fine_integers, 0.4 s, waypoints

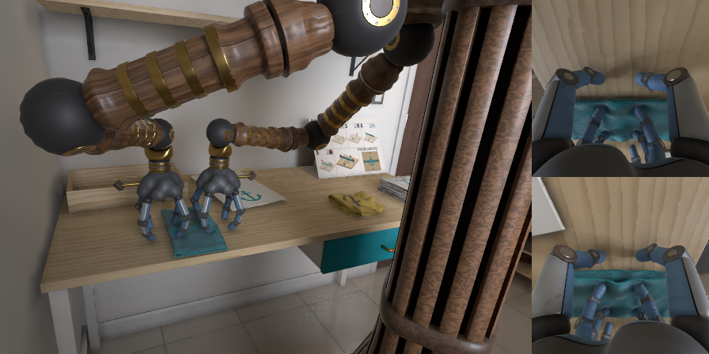R 514 4 21, 1 1 -100, -15 99 1, 84, tips 0 -48 179, 50 0 179, 1 55 178, -55 -2 178. L 611 136 22, 0 -1 -100, 99 14 -1, 85, tips 0 49 179, 50 0 179, 1 -56 178, -55 1 178. Base. Camera -69 766 498, 46 -83 -32, -86 -50 7
51387,361,2105,-2347,31214,171,8397,0,-4829,17860,4998,11,17865,145,5528,17834,-5527,-156,17807,61085,13623,2156,20568,23681,-185,8479,0,4888,17876,4979,-19,17867,143,-5551,17817,-5489,97,17843,0,0,0

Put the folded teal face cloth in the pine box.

51594,784,1839,-2371,31295,60,7152,0,-4097,17862,4198,11,17866,-49,4917,17923,-5125,17,17902,60800,13355,1809,20572,23680,-70,7178,0,4065,17874,4182,-19,17867,-37,-5059,17854,-4794,18,17880,-19,1,2
